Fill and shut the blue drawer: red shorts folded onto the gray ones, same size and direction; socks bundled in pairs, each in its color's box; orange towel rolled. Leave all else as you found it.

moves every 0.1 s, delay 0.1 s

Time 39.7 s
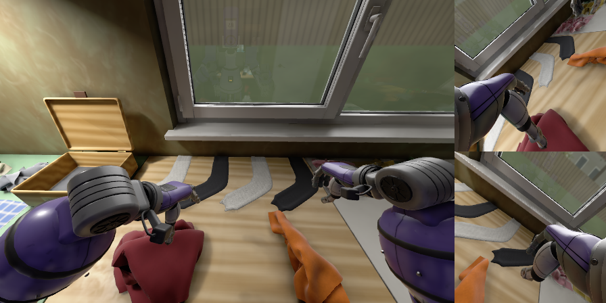C536 R568591319500599514501486599034t515522624i521571625m504571625r487572621e586601240 L471594301500600500463500407096t515512623i521394624m504394625r487393622e404589256 E500536

E500566
E500548
hold
hold
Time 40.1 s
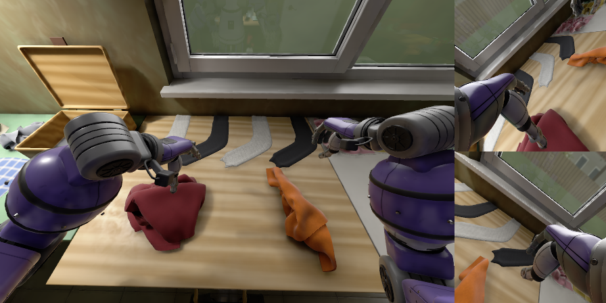C551 R568585321500599514501486599034t515522624i521571625m504571625r487572621e586595242 L471588303500600500463500407096t515512623i521394624m504394625r487393622e404582258 E500551

hold
hold
hold
hold
R492500503499503500500t500498500i500503500m500502500r500502500 L491500506500502500500t500498501i500502501m500502500r500502500
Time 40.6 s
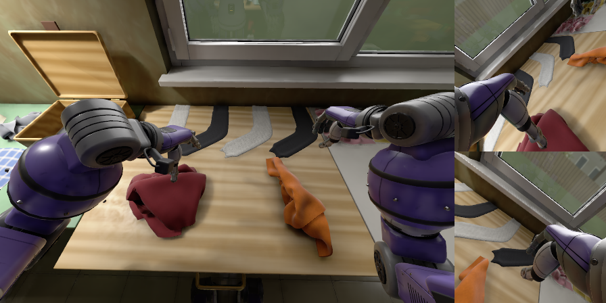C553 R568584321500599514501486599034t515522624i521571625m504571625r487572621e586594242 L471587304500600500463500407096t515512623i521394624m504394625r487393622e404582258 E500553

R483500507499506500500t500492500i500508500m500508500r500508500 L482500513500503500500t500493501i500507501m500508500r500508500
R476502510498509500500t500487500i500513500m500513500r500512500 L474501519500505499500t500489501i500511501m500512500r500512500
R472503512498511501500t500490500m500510500 L469501523501506499500t500487500i500513500m500512500r500512500
R470504513498511501500 L467500524501506499500t500488500i500511500m500512500r500512500
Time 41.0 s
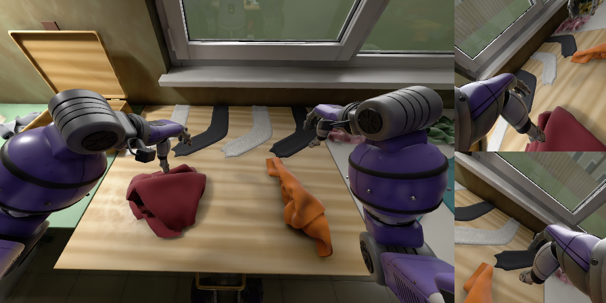C553 R560585324501599512512488599054t515513625i521582625m504582625r487582621e582594248 L463588310500600500457500410083t515502624i521405626m504404625r488404622e399578255 E500553

R470506513498511500500 L467500524501506500500t500497500i500501500m500501500r500506500
R471507513498511500500 L468502523501506500500t500486500i500508500m500506500r500506500
R472507513498511501500 L470502521501506499500t500496500i500504500
R473508512497511501500 L470502521501506499500i500504500
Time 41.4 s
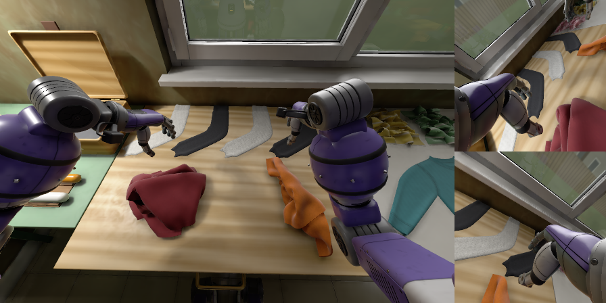C553 R548588330502600508528492596060t515510624i521584625m504584625r487584621e571594257 L449588320500600501449501414061t515489625i521415626m504412625r488414622e391573250 E500553

R473509512498511501500 L470502521501506500500
R473510513498512500500e482494516 L471502520500506500500
R474511513498512500500e485491517 L471502520500506500500
R475511512498511501500 L471503520501506500500
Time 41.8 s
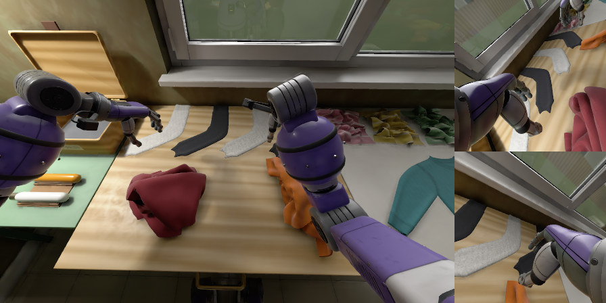C553 R536592336502600504545495589060t515510624i521584625m504584625r487584621e561593265 L436589329501600501441501419060t515491624i521416626m504415625r488415622e389569249 E500553

R475511512498511501500 L472504519501506500500
R474513513499511500500 L471508518501506500500
R473514514500511500500 L471513519500506500500
R472516514500511500500 L471518519500505500500
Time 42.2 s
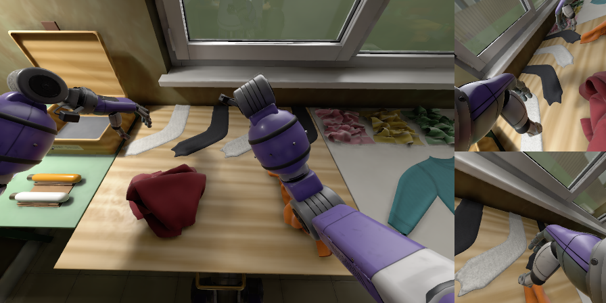C553 R525597341502600501560498580060t515510624i521584625m504584625r487584621e550590270 L423592338502600502433502425060t515491624i521416626m504415625r488415622e389567252 E500553

R472518514500511500500e477491510 L471522519500505500500
R474521513501511500500e485488512 L472527518501505501500
R479521512501511500500e489487512 L475528516501505501500
R484522509500511501500e490488510 L480529512500505501500
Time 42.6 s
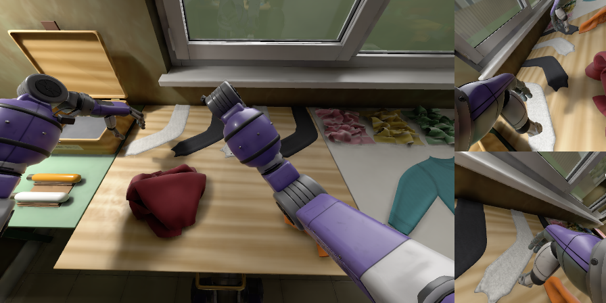C553 R513606347503600501573497569060t515510624i521584625m504584625r487584621e540586274 L411602346502600501428503431060t515491624i521416626m504415625r488415622e393568258 E500553

R490524506500510501500e493492506 L485531509500505501500
R495527503501506500500e500496503 L489533507
R498529501501502500500e507499502 L493533505
R500526500e509500502 L496528502
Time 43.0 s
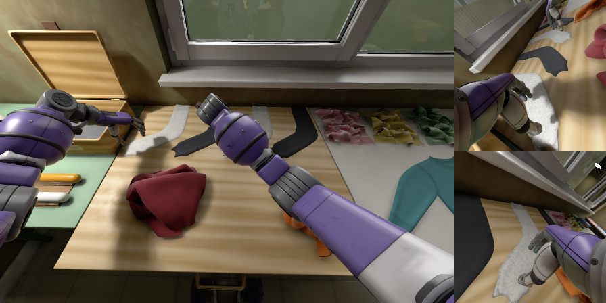C553 R509617349503600502580497559060t515510624i521584625m504584625r487584621e537582278 L405616350502600501424502435060t515491624i521416626m504415625r488415622e398569264 E500553

R501519499e507499502 L498522501
R500510500e504499501 L499512500
R500503500 L500503500
hold
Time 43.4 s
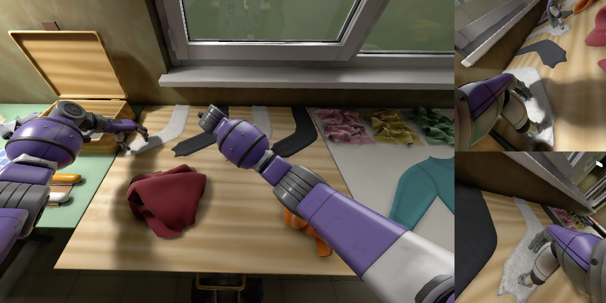C553 R509624349502600502580497559060t515510624i521584625m504584625r487584621e540582278 L404624350502600501424502435060t515491624i521416626m504415625r488415622e401570266 E500553

hold
R500503500 L500503500
R500506500 L500506500
R500507500 L500507500
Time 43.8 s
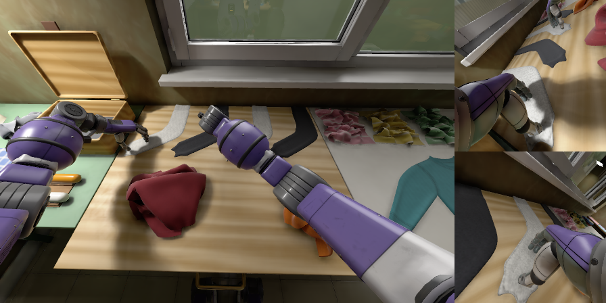C553 R509625349502600502580497559060t515510624i521584625m504584625r487584621e540582278 L404625350502600501424502435060t515491624i521416626m504415625r488415622e401570266 E500553

R500506500 L500506500
R500504500 L500504500
L500502500
hold
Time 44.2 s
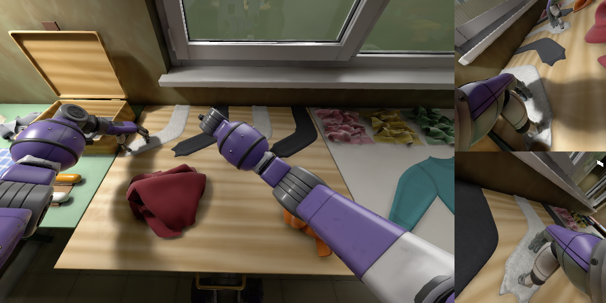C553 R509626350502600502580497560060t515509624i521584625m504584625r487584621e539583278 L404626351501600501424502435060t515491624i521416626m504415625r488415622e401571267 E500553

hold
hold
hold
Lt500499500
hold
hold
Rt500499500 Lt499499500
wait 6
Lt500499501
hold
Lm500501500
Lt500501500
Lt500497500i500502500r500506500
Lt500493500i500504500m500502500
Lt500491499i500505500m500503500
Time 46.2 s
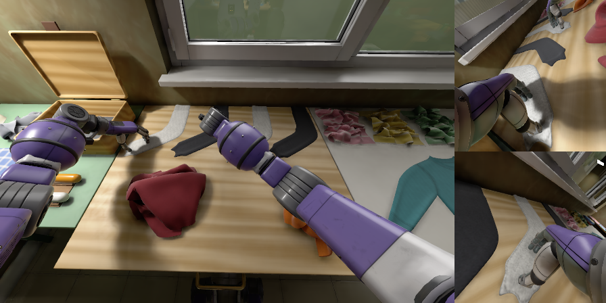C553 R509626350502600502580498559060t515509624i521584625m504584625r487584621e540583278 L404626351501600501424502435059t515491625i521417626m504416625r488418622e401571267 E500553

Lr500502500
Li500503499m500504499r500504500
Li500503500m500504500r500506500
Lt500499500
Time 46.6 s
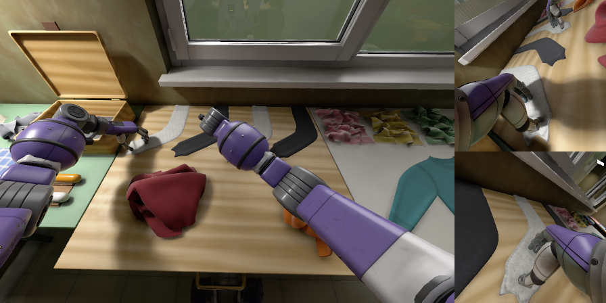C553 R509626350502600502580498559060t515509624i521584625m504584625r487584621e540583278 L404626350501600501424502435047t515483624i521422625m504420625r488423622e401571267 E500553

Lm500502500r500503500
Li500501500m500502500r500502500
Li500501500r500502500
Lm500502500r500502500
Li500501500
hold
Li500501500r500501500
hold
Lm500501500
Rt501500500
hold
Rt501502500i500498500m500498500r500498500 Lt500498500i500501500m500501500
Rt500505500i500495500m500495500r500495500 Lt501489499i500506499m500503500
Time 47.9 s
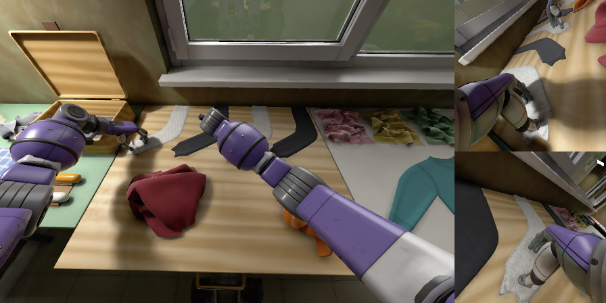C553 R509626350502600502580498560060t515509624i521584625m504584625r487584621e540583278 L404626351501600501424502435044t515483624i521425626m504425625r488430622e401571267 E500553

Lt502478496i500512498m500507499
Rt500505500i500495500m500495500r500495500 Lt503469491i500518495m500510497r500502500
Rt500505500i500495500m500495500r500495500 Lt502475492i500516496m500510498r500504500
Ri500495500m500495500r500495500 Li500511497m500509498r500506500
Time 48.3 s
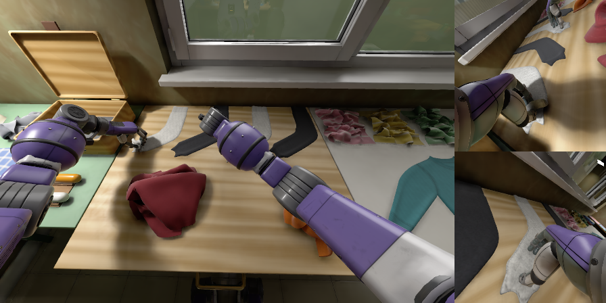C553 R509626350502600502580498560051t515512624i521579625m504578625r487578621e540583278 L404627350502600501424502435006t517457619i521440622m504434623r488431622e402571267 E500553

Rt500505500i500495500m500495500r500495500 Lt501490497i499510498m500507500r500506500
Rt500505500i500495500m500495500r500495500 Lt501489495i499511497m500506499r500506500
Rt500505500i500495500m500495500r500495500 Lt501487495i499513497m500506499r500505500
Rt500505500i500495500m500495500r500495500 Lt501485494i500514496m500507499r500505500
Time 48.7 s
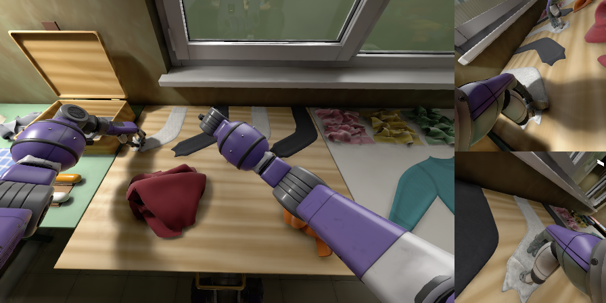C553 R509626350502600502580498560041t515516624i521572625m504572625r487572621e540583278 L404627350502600501424502435001t517456619i521440624m504440623r488439622e402571267 E500553

Rt500505500i500495500m500495500r500495500 Li500514495m500507498
Rt500505500i500495500m500495500r500496500 Lt501483492i499516494m501508497r500504500
Rt500505500i500494500m500495500r500496500 Lt501482492r500503500
Rt501505500i500494500m500495500r500496500
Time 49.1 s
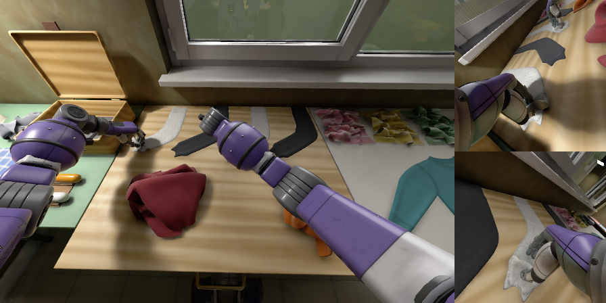C553 R509626350502600502580498560031t514520624i521566626m504566625r488566621e540583278 L404626350502600501424502435000t517457620i520441625m504442624r488444622e401571267 E500553

Rt501506500i500494500m500495500r500496500 Li500517494
Rt500506500i500494500m500495500r500496500 Lt502481491m500508497r500501500
Rt500506500i500494500m500495500r500495500 Li500518493r500502500
Rt500506500i500493500m500495500r500495500
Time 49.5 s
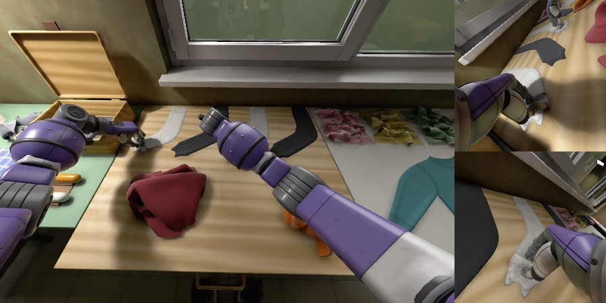C553 R509626350502600502580498560019t515525625i521559626m504559625r487561621e540583278 L404626350502600501424502435000t517457621i521441625m505442624r488445622e401571267 E500553

Rt500506500i500493500m500495500r500495500 Lt501480491m500508497
Rt500507500i500493499m500495500r500495500 Li498518493
Rt500507500i500492498m500494500r500495500 Lm500509496r500501500
Rt500507500m500494500r500495500 Lt501479490i498519492
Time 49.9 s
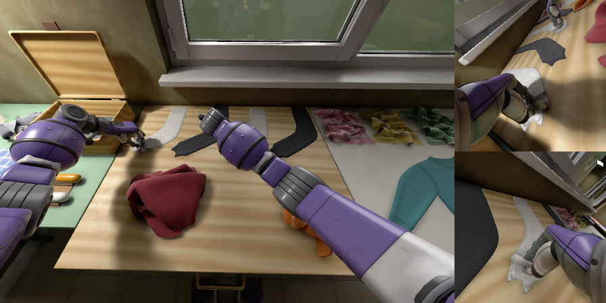C553 R509626350502600502580497560005t515531625i521551626m504553626r487554622e540583278 L404626350502600501424502435000t518457621i521441625m504443625r488447622e401571267 E500553

Rt500507499m500494499r500495500 Lr500501500
Rm500498499r500495500
Rt502519494i499490496m501495497
Rt503530488i498484493m501492496
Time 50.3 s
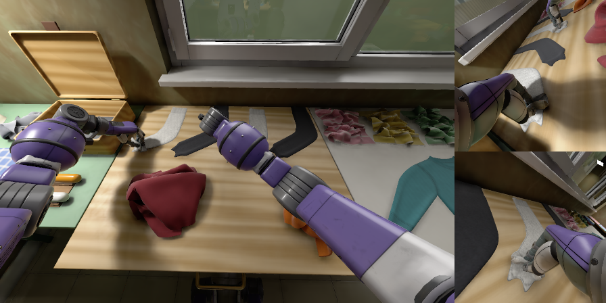C553 R509626350502600502580497560000t515534625i521549625m504549626r487548622e540583278 L404626350502600501424502435000t517457621i520441625m504443625r488448622e401571267 E500553

Rt504534485i497481491m501490495
Rt504534484
Rm502491495 Lm501509496
hold
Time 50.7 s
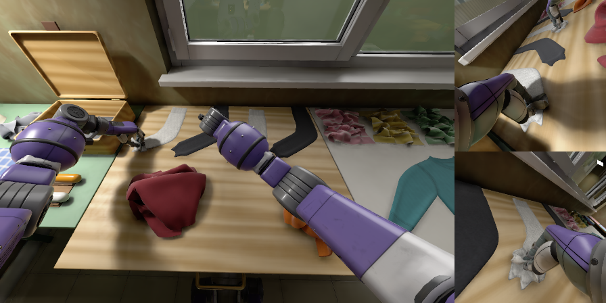C553 R509626350502600502580497560000t515536625i522548625m503547625r487547622e540583278 L404626350502600501424502435000t517457621i519441625m504443625r488448622e401571267 E500553

hold
Lr500501500
hold
R500502500 L500500501
R500500498 L501493501501500499500
R499498495 L502484502
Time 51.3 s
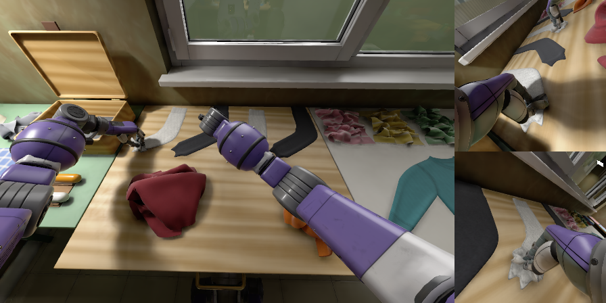C553 R509626349502600502580497560000t516536625i522548625m508548625r487547622e540583278 L404626350502600501424502435000t517457621i519441625m504444625r488449622e401571267 E500553

R498496492500499500500 L503475502501499499500
R499495491 L504469502502498498500
R499495490500498500500 L505467503502498497500
R498495490 L506468503502499497500
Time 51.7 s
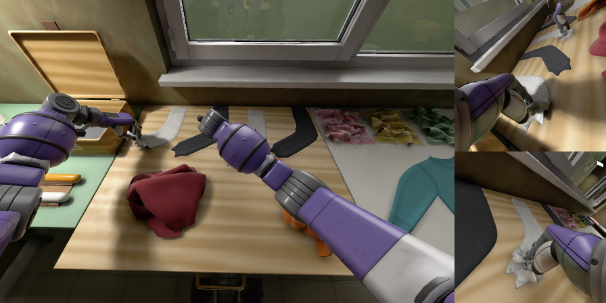C553 R509624346502600502580497560000t515536625i522548625m508547625r487547622e541584277 L405614351504600504425506434000t517457621i519441625m504444625r488449622e399570265 E500553

R497497490499498500500 L506470503502499498500
R497499490 L506469504502498497500
R497500489500498500500 L508468504503497496500
R498500489500498500500 L509469504504497496500
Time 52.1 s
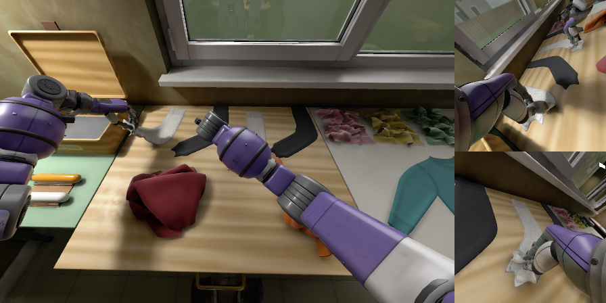C553 R508623341502600501578498563000t516536625i522548625m508547625r487547622e542586275 L409601353508599508427511432000t517457621i519441625m504444625r488449622e396567264 E500553

R498500489500498500500 L509470504504497496500
R497500489500498500500 L509471505504497496500
R496501489500498500500 L511471506504497496500
R497501488499498500500 L511471506504497496500
